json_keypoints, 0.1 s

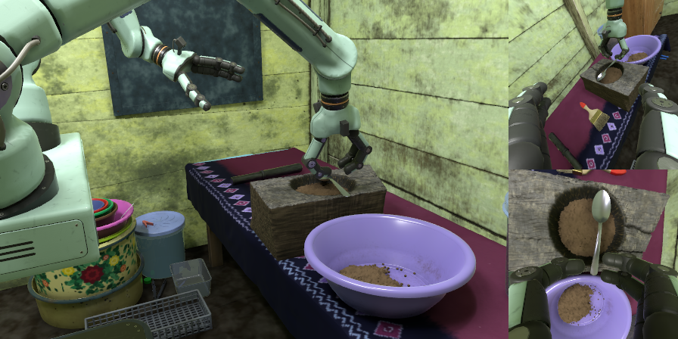R 733 33 192, 17 22 -96, 98 -10 16, 25, tips 0 -25 159, 15 23 160, -15 23 160. L 559 338 376, 67 -57 -47, -74 -58 -34, 152, tips 0 92 177, 15 -91 178, -15 -91 178. Camera 186 -807 519, 35 88 -30, 92 -38 -4
{"right": {"points": [712.0, 6.8, 307.0, 710.8, 35.0, 188.2, 755.2, 30.6, 195.3], "thumb": [0.0, -24.6, 158.6], "index": [15.2, 23.0, 159.6], "middle": [-15.2, 23.0, 159.6]}, "left": {"points": [478.5, 406.8, 431.8, 495.9, 287.6, 346.3, 622.7, 388.0, 405.7], "thumb": [0.0, 92.1, 176.5], "index": [15.2, -90.7, 178.0], "middle": [-15.2, -90.7, 178.0]}}

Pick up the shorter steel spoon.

{"right": {"points": [730.0, 20.4, 295.4, 718.4, 35.0, 174.7, 763.5, 30.8, 178.5], "thumb": [0.0, -24.8, 158.2], "index": [15.2, 23.5, 159.8], "middle": [-15.2, 23.5, 159.8]}, "left": {"points": [478.6, 406.7, 431.9, 495.9, 287.5, 346.5, 622.7, 387.8, 405.8]}}
